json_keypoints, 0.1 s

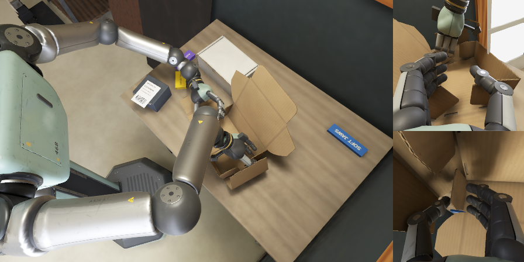R 663 -131 82, 55 -24 -80, -3 95 -31, 28, tips 0 -23 145, 23 22 146, 0 22 146, -23 22 146. L 574 52 102, 15 -99 -7, -95 -12 -29, 41, tips 0 30 145, 23 -28 147, 0 -29 147, -23 -28 147. Base. Camera 496 -374 967, 0 41 -91, 96 -25 -11
{"right": {"points": [596.7, -102.3, 177.5, 663.5, -153.8, 88.9, 662.0, -108.6, 74.3], "thumb": [0.0, -23.5, 145.0], "index": [23.0, 21.7, 146.5], "middle": [0.0, 21.8, 146.5], "ring": [-23.0, 22.0, 146.3]}, "left": {"points": [556.3, 170.6, 110.8, 545.1, 48.5, 93.5, 602.8, 55.9, 111.4], "thumb": [0.0, 29.9, 144.9], "index": [23.0, -28.5, 146.7], "middle": [0.0, -28.7, 146.7], "ring": [-23.0, -28.3, 146.6]}, "base": [0.0, 0.0, 0.000]}

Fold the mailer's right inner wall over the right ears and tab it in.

{"right": {"points": [601.3, -105.2, 169.9, 668.3, -156.4, 81.3, 666.7, -111.0, 66.7], "thumb": [0.0, -22.9, 144.9], "index": [23.0, 22.1, 146.6], "middle": [0.0, 22.6, 146.6], "ring": [-23.0, 22.3, 146.4]}, "left": {"points": [549.8, 172.0, 95.5, 533.5, 49.3, 76.1, 602.2, 58.2, 97.0], "thumb": [0.0, 41.5, 146.1], "index": [23.0, -28.1, 146.8], "middle": [0.0, -28.9, 146.7], "ring": [-23.0, -26.6, 146.7]}, "base": [0.1, 0.1, 0.000]}
